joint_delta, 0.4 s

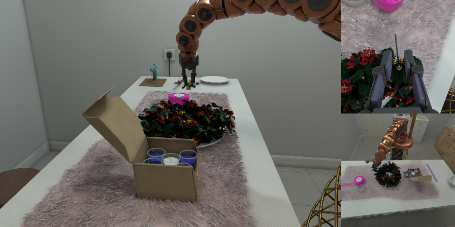R joints 5 20 13 10 140 -23 52, 660 -391 176, -1 -47 -89, -92 -34 19, 21. Torso joints 584. Camera 588 756 451, 12 -93 -35, -99 -13 0

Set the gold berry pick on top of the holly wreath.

R494519464490543487535491 T501
